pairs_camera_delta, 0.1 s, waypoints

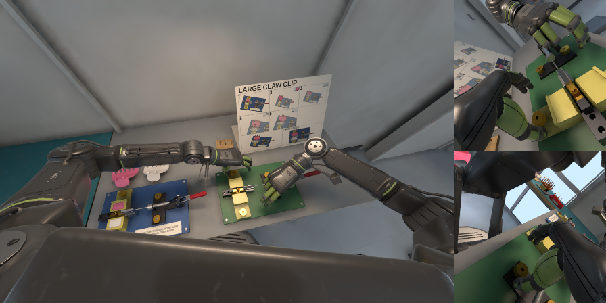R 171 166 566, -23 67 70, -77 31 -55, 75, tips 15 2 125, 23 92 125, 7 92 125, -10 41 66, -21 39 59. L 45 78 626, 27 49 83, -94 31 12, 76, tips 15 -1 124, 24 -92 126, 6 -92 125, -10 -40 66, -21 -40 59. Base. Head 5 56. Camera 612, 0 -56 -83

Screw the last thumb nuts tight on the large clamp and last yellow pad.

R: position x=-3 y=+12 z=-8 rotation rx=+0.7 ry=+0.4 rz=-0.2 thumb thumb_x=+0 thumb_y=+0 thumb_z=+0 index index_x=+1 index_y=+2 index_z=+0 middle middle_x=+0 middle_y=+0 middle_z=-1 little little_x=-1 little_y=+0 little_z=+0 | L: position x=+9 y=-11 z=+7 grip=-1 thumb thumb_x=+0 thumb_y=+0 thumb_z=+0 index index_x=+0 index_y=-1 index_z=+0 middle middle_x=+0 middle_y=+1 middle_z=+1 ring ring_x=+0 ring_y=+0 ring_z=+0 little little_x=+0 little_y=+0 little_z=-1 | base forward=+0 left=+0 turn_left=+0.0 | head pan=-0.2 tilt=-0.5
